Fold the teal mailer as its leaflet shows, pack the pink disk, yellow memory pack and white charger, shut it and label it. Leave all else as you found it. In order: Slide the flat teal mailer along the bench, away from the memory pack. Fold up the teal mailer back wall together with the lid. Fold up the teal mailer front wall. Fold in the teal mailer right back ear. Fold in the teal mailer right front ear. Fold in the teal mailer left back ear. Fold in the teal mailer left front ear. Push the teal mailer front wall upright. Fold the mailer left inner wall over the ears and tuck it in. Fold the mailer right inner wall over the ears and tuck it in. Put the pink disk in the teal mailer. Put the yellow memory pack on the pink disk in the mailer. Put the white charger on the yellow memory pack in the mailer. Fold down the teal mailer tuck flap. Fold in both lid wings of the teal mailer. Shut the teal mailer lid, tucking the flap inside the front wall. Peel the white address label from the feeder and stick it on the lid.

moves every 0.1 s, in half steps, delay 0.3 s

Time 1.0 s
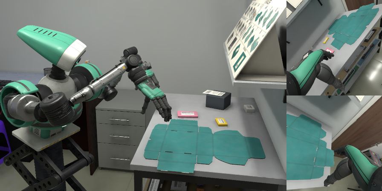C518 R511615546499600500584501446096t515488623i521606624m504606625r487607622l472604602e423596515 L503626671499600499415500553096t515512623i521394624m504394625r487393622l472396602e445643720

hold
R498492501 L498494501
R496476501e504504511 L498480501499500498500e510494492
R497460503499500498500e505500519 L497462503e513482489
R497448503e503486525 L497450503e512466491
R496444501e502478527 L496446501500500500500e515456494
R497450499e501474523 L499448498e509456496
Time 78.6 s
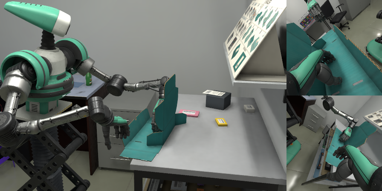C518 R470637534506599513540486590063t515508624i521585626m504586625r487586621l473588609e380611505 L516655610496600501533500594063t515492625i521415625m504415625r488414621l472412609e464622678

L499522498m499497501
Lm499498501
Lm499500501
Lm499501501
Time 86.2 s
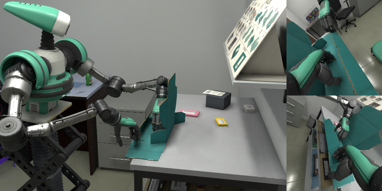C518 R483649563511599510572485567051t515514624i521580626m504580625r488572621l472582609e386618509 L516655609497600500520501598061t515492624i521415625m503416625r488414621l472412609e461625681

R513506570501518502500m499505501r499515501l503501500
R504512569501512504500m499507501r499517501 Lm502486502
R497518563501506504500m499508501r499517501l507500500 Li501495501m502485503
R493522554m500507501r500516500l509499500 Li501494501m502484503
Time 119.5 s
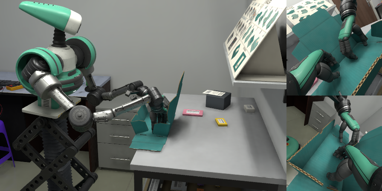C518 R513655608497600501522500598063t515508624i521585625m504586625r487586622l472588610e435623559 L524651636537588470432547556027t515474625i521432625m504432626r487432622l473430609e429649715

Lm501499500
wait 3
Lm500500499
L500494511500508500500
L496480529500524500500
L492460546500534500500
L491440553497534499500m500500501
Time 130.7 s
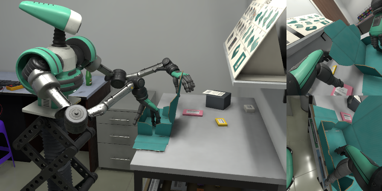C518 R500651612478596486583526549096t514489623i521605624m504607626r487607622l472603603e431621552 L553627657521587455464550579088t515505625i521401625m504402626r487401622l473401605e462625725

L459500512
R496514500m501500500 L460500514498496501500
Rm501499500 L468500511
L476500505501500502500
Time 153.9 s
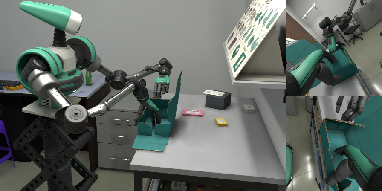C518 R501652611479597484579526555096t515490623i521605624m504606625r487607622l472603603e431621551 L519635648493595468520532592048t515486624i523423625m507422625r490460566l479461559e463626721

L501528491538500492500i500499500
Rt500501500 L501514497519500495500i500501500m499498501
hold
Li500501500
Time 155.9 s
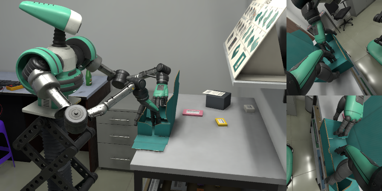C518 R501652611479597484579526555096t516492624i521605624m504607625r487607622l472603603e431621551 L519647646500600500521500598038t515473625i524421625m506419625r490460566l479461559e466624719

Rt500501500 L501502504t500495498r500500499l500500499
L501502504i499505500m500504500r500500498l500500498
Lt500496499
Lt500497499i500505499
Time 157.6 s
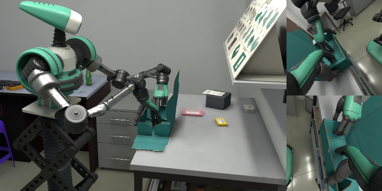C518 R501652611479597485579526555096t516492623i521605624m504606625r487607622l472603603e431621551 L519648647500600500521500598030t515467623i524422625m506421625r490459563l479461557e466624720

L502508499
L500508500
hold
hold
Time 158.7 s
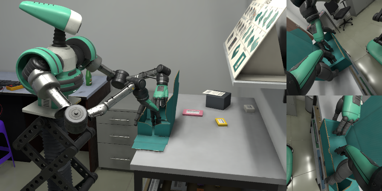C518 R501652611479597485579526555096t516492623i521605624m504606625r487607622l472603603e431621551 L519649648500600500521500598028t516466623i524424625m506423624r490459562l479461557e465624720

Rt499500500 Lt501492498i499505500m500504500
Lt501491497i499506499m500504499r500500499l500500499
L501502497t501490497i499507499m500505499
L501502497t501489497m500505499r500499499
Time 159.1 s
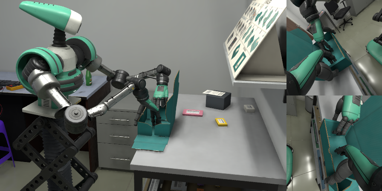C518 R501652611479597485579526555096t516492623i521605624m504606625r487607622l472603603e431621551 L519649648500600500521500598025t516465623i524425625m506425624r490459562l479460556e465624720

Rm502495502 Lt501488496i500506499r500499499
Lt501487496i500507499m500505499l500500499
Lt501485495i500507499m499505499r500500499
Rm502495501 Lt501484495i499507499m499505499
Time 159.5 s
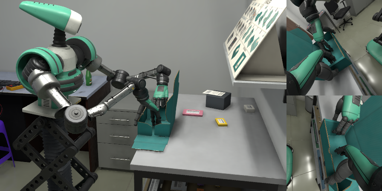C518 R501652611479597485579526555096t515491623i521605624m504606625r487607622l472603603e431621551 L519649648500600500521500598020t516463623i523428625m506428624r490459561l478460555e465624720

Lt502483494i499508498m500506498r500500499
Rt500501500 Lt502482493i499509498m500507498l501499499
Lt502480493i499510498r500499499
Lt502479492m500508498
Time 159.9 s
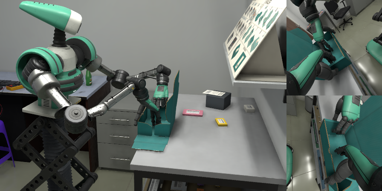C518 R501652611479597484579526555096t515492623i521605624m504606625r487607622l472603603e431621551 L519649648500600500521500598017t516462623i524430625m506430624r490458559l479459554e465624720

Rm502495502 Lt502478491r500499499l500500499
Lt502477490i499511497m500508497
Lm499509497r499500499
Lt503475489i499512497
hold
Lt503473487i498513496m500510496r500500499l500499499
Rt500501501
Lt503472486i498514496m500511496r500499498
Rt500501500
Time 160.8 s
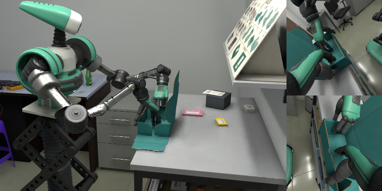C518 R501652611479597484579526555096t516492623i521605624m504606625r487607622l472603603e431621551 L519649648500600500521500598016t516462623i524431625m506431624r490458558l478459552e465624720

Rt500501500m502495502
L500500494
Rt499500500 L500496494
L500492494
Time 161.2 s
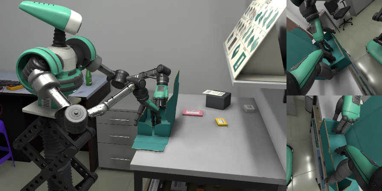C518 R501652611479597484579526555096t516492623i521605624m504606625r487607622l472603603e431621551 L519649648500600500521500598015t516461623i523431625m506431624r490457556l478458551e465624720

Rm502496502 L500488494
Rm502497502 L500484496
L502482495
Rm502498502 L502482495t503471486i499515496m499512496l500500499
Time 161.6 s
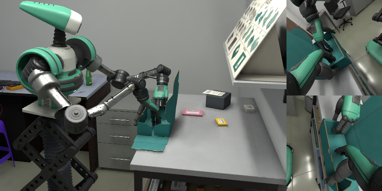C518 R501652611479597484580526555096t516491623i521605624m504605626r487607622l472603603e431621551 L519649648500600500521500598015t516461623i523431625m506431624r490457556l478458551e465624720

Rm502499501 L501482497
Rm502500501 L501484497
hold
Rm502501501
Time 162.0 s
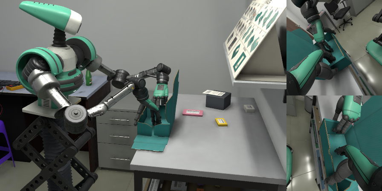C518 R501651611480597485580525555096t516491623i521605624m504604626r487607622l472603603e431620551 L519647648500600500521500598014t516460623i524432625m506432624r490457556l478458551e466624720

Rm502502501
hold
Rm502503502 Lt502471485i498515495m500512495
hold
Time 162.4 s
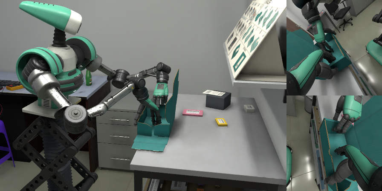C518 R501651611480597485580525555096t516491623i521605624m504604625r487607622l472603603e431620551 L519646648500600500521500598012t516460623i524433625m506433624r490457556l478458551e466624720

Rm502504501
hold
Rm502505501 Lt503471485i498512496
Rm502506501 Lt503471485m500508497
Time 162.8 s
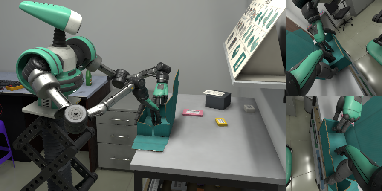C518 R501651611480597485580525555096t516491623i521605624m504604626r487607622l472603603e431620551 L519646648500600500521500598008t515459623i524436624m506436623r490457556l478458551e466624720

Lt503470485
Rm502507500
Li499510497m499508497
Rm502508500
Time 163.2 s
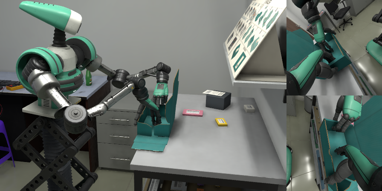C518 R501651611480597485580525555096t516491623i521605624m504604626r487607622l472603603e431620551 L519646648500600500521500598004t516457623i523439623m506438622r490457556l478458551e466624720

hold
R494520500m502509500
Lt503470484
Rm502509499
Rm503510499
hold
Rm503510499
Rm503511499
hold
hold
Rm503512499
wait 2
Rm503513499
hold
Rm503513498
Rt500499500
Rt500497500m503514498
Rt500496500
hold
Rm503514498
Lt501474487i498509497m500506498
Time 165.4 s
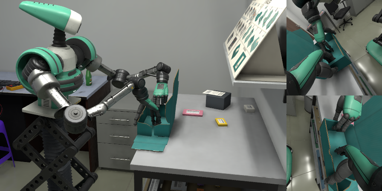C518 R501651611480597485580525555096t515489623i521605624m504605625r487607622l472603603e431620551 L519646648500600500521500598004t516457623i524438624m505438623r490457556l478458550e466624720

Rm503515498 L502500495t500478490i499507498m500503499
Rt499502501 L502506495t499482492i499505499m500502500
Rm503514497 L502510493t500484493i499504499m500501500
Rm503514497 L500510494t499485494i499502499m501500500
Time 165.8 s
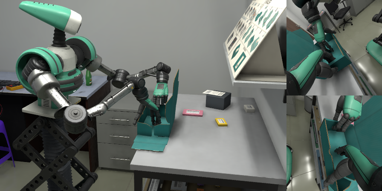C518 R501651611480597485580525554096t516486623i521605624m504606626r487607622l472603603e431620551 L519646648500600500521500598004t515457624i523438624m506438623r490457556l478458550e466624720

Lt500486494m501499500
Rt499500500m502511498 Li500501499
Rm502510498 Lt500487495m500499500
Li500501500m499502499
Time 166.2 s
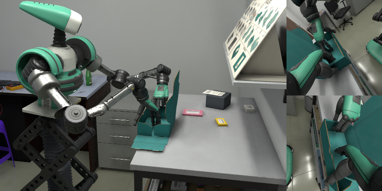C518 R500651611479596484580526554096t515488623i521605624m504609625r487607622l472603603e431621551 L519648648500600500521500598006t514458624i523438624m506437624r490457556l478458550e465624720

Rm502509498
Rt501500500m502508498 L500502494t501486494i500501500
L501506491t501486495m501500500
Rm502507499 L500512489500502500500t501487495
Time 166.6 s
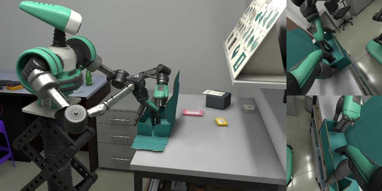C518 R500651611479596484580526554096t515488623i521605624m504609625r487607622l472603603e431621551 L519648648500600500521500598007t514459624i523438624m506437623r490457556l478458550e465624720

Rm502506499 L500514489t500488496
L500518489
Rt499500500m503505500 L500522489m499500500
L499526492t502485495i500502500
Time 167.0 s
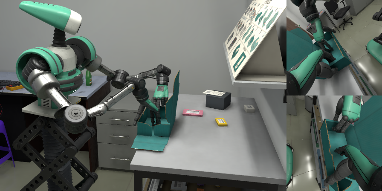C518 R500652611479596484580527554096t516488623i521605624m503609624r487607622l472603603e431620551 L519649648501600500522500598007t514460624i523438624m507437623r490457556l478458550e465624720

Rm503504500 L500530494
Rm503503500 L500534494
Rm503502501 L500538494
L500540494t502484494
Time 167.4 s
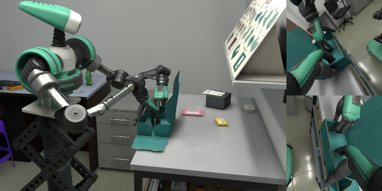C518 R500651611479596484580527554096t515488623i521605624m503610624r487607622l472603603e431620551 L519650647502600499522500598008t515461625i523440624m506437623r490457555l478458550e465625720

Rm504501501
Rm504500501
Rm504499501 L499538496
Rm504499501
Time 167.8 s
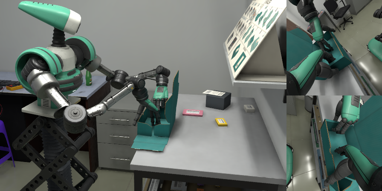C518 R500651611479596484580526554096t515488623i521605624m503610625r487607622l472603603e431620551 L519650647504600499522500598009t515463625i523440624m506437623r490457554l478458550e465625720

Rm504498501
hold
Rm504497501
Rm504496501
hold
Rm504496501
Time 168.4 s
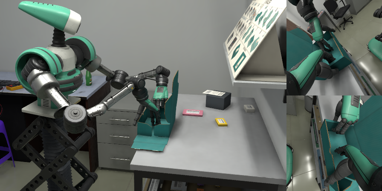C518 R500651611479597484580526554096t515488623i521605624m503609625r487607622l472603603e431621551 L519650647504600499522500598009t515463625i523440624m506437623r490457554l478458550e465625720

Rm503496501
hold
hold
Rm502496502
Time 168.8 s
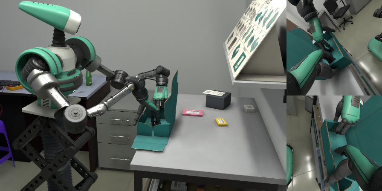C518 R500652611479596484580526555096t515488623i521605624m505608625r487607622l472603603e431621551 L519650647504600499522500597009t515463625i523440624m506437623r490457554l478458550e465625720

Rm501495502
hold
hold
Rm501495502
hold
Rm501494502
hold
Rm500494502
hold
Rm500494501
hold
Rm501494501
hold
hold
Rm501493502
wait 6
R501510497498508507500t500502501i500495501m500494501r500497500l500497502 L499530496l500500501
R502506499498514507500t500504501i500493501m500494500r500495500l500496502 L499522498t501493497i500495501m500496501r500501502
R502504499498516505500t500505501m499495500 L499514496t500510500i500486502m501488502r500502505l501502505
